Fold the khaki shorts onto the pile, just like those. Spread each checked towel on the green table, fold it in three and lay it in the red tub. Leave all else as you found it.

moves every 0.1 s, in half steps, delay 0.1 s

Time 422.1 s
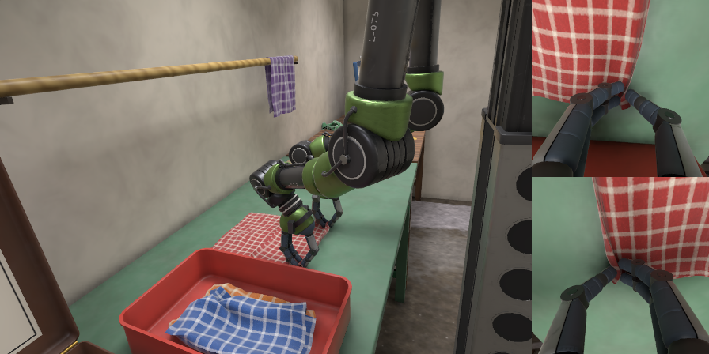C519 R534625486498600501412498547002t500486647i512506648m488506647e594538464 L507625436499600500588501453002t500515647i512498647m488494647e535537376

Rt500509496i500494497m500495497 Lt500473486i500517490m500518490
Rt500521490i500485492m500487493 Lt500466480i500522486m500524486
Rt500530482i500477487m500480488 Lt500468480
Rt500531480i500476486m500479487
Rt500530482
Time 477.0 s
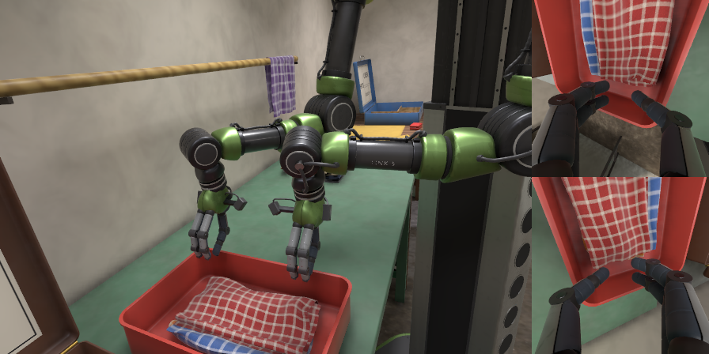C519 R456596412481591462459458419030t500476645i512523646m488523646e536536460 L507596386481591462540542581030t500524645i512477646m488477646e595537376

R501476498486500507500 L501476498486500507500
R501476498486500507500 L502478496486500507500
R501478498486500507500 L502478496486500507500
R501480498488500508500 L502478496486500507500
R500480496488500508500 L500480496487500505500
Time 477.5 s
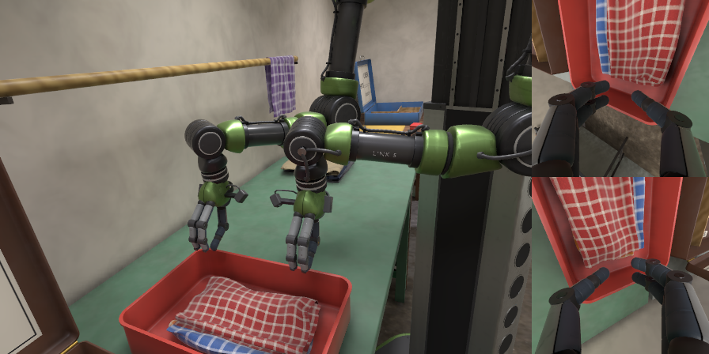C519 R456592411477586454461449423030t500476645i512523646m488523646e539537462 L506592386477586454538552576030t500524645i512477646m488477646e596537376

R500480496489500506500 L500482496489500506500
R500482496489500506500 L499482497489500504500
R500484496489500504500 L500482496491500505500
R500484496491500505500 L500484496491500505500
R500486496492500503500 L500486496491500505500
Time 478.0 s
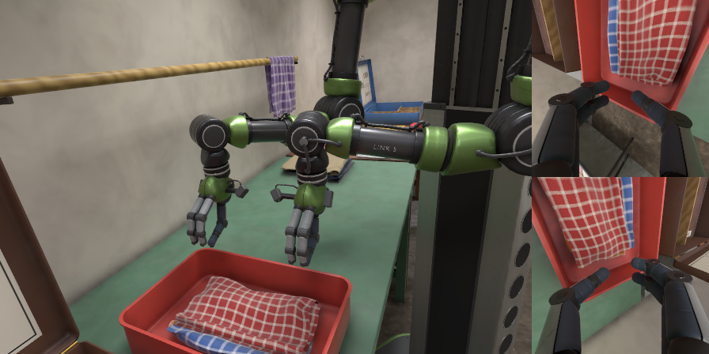C519 R455589410474581447464441428030t500476645i512523646m488523646e541537463 L506588385474581447536559572030t500524645i512477646m488477646e597537376

hold
R501494498497500503500
hold
hold
hold
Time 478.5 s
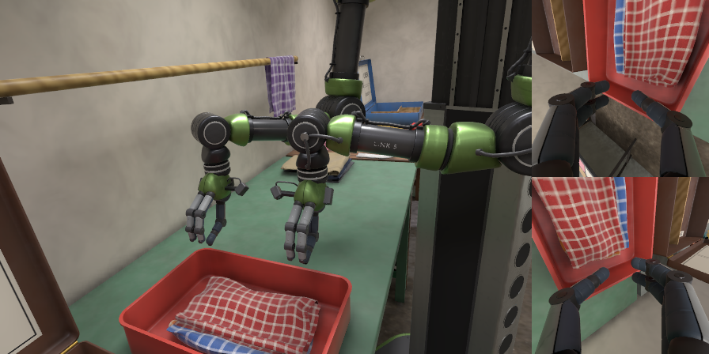C519 R455587410473579445465439429030t500476645i512523646m488523646e542537464 L506587384473579445536562570030t500524645i512477646m488477646e597537376

hold
hold
R504498500
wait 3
R500492509496502505500t500495500i500504500m500504500 L499492502496504505500t500505500i500495500m500495500
R498486519490506509500t500487500i500513500m500513500 L494486504491506509500t500513500i500487500m500487500
R496480529485508513500t500481500i500519500m500519500 L490480507485508513500t500519500i500481500m500481500
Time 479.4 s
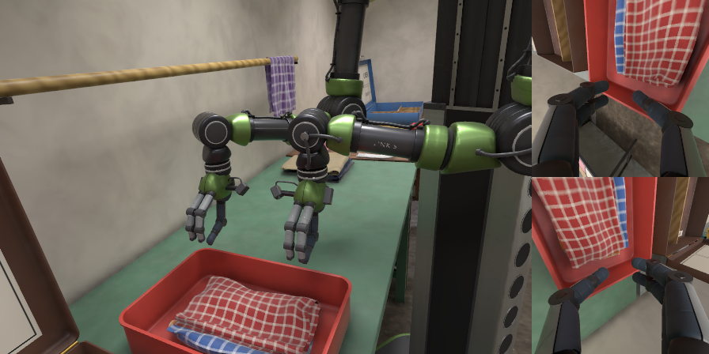C519 R455586410471577444465437431040t500471646i512527647m488528646e544537465 L505586384471577444535563569040t500530645i512472647m488472647e597537376

R494474534482510516500 L490476509481510518500
R493472536480512520500 L487472510480512522500
R491470540477514523500 L484470511477514523500
R492470542476514524500 L482470512476514524500
R491468544473516525500 L479470513473516525500
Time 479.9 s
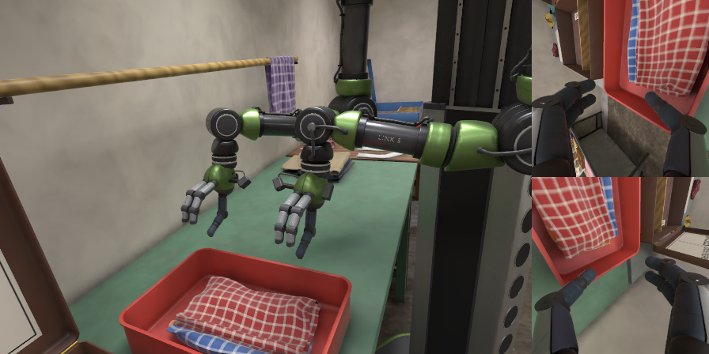C519 R452581418457564437469424443069t500456646i512542646m488542646e553538469 L501581386456564437531577556069t500544645i512458647m488457646e599538376

R491468544473516527500 L476468514473516527500
R493468545472516529500 L474468515473516527500
R493468545472518529500 L472468518472516529500
R496468544470518528500 L470470518470518528500
R496470544469518530500 L470470519469518530500
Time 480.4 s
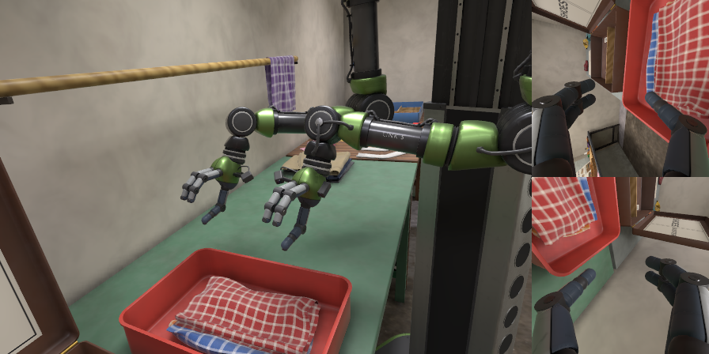C519 R450574426440542432479410462069t500456646i512542646m488543646e565537471 L495574389439542432521590537069t500544645i512457647m488457646e600538377

R498472543469518530500 L467472520469518530500
R498472543469520530500 L467472520469518530500
R501472542469520530500 L466474522469518530500
R502474540469518530500 L465474524469518530500
R503476538469518530500 L463476523469518530500
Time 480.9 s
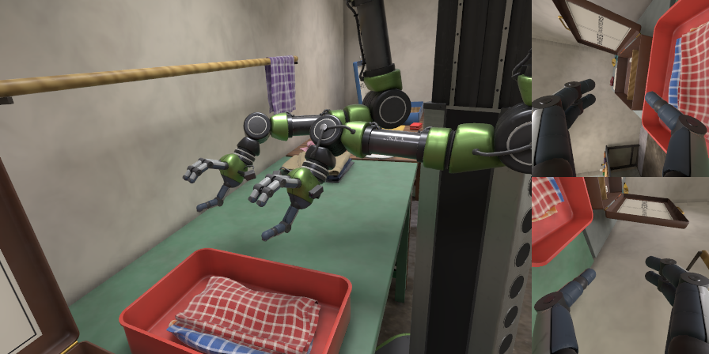C519 R449569435426514435495401484069t500456646i512542646m488543646e575536469 L488569393426514435505599516069t500544645i512457647m488457646e600538378

R502478536470518528500 L463478523470518528500
R502480534473518527500 L463480525473518527500
R502480529473516525500 L464482526473518525500
R503482528475516526500 L465482524476516524500
R504484526477514523500 L466484522477514523500
